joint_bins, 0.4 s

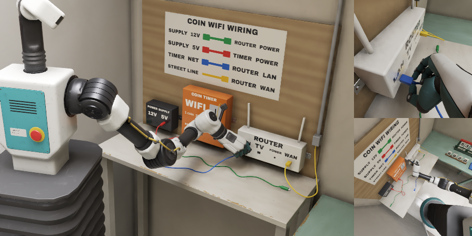R joints 27 27 60 -21 -72 119, 515 -601 67, 48 -21 -85, -39 -92 0, 2, tips 15 34 107, 18 59 109, 6 43 67, -10 40 60, -21 40 54. Torso joints 429. Base. Camera -1174 -652 969, 90 17 -41, 20 -98 2

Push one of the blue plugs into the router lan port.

128 128 128 128 128 128 0 127 123 132 127 133 132 128 129 126 127 130 126 127 129 126 128 128 128 128
